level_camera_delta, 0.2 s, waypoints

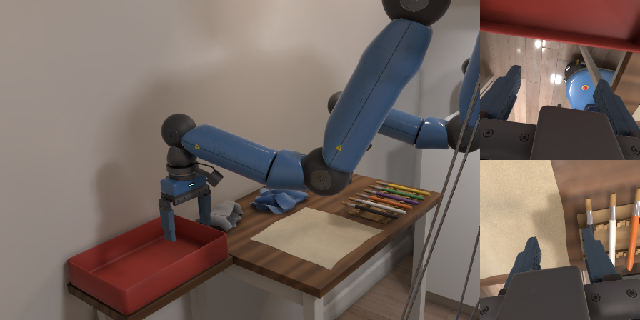R 253 593 1468, -1 100 0, 68 0 73, 54. L -145 547 1136, 0 100 0, 70 0 72, 94. Base. Camera 702, -2 33 94, 100 5 0

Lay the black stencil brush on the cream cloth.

R537509494500499499490 L501499500 B500500500
